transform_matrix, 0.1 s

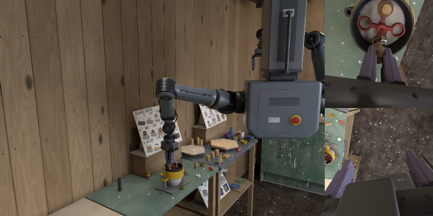R 392 5 693, 0 0 -100, 0 -100 0, 94. L 130 563 166, 0 0 -100, -48 -88 0, 14. Base. Camera -1389 366 774, 97 15 -18, 15 -99 -2
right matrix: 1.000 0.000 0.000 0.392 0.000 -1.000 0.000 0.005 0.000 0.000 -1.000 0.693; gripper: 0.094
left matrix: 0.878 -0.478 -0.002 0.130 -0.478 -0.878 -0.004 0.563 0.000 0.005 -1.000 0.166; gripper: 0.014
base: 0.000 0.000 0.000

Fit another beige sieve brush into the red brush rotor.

left matrix: 0.878 -0.478 0.000 0.130 -0.478 -0.878 -0.002 0.563 0.001 0.002 -1.000 0.153; gripper: 0.000
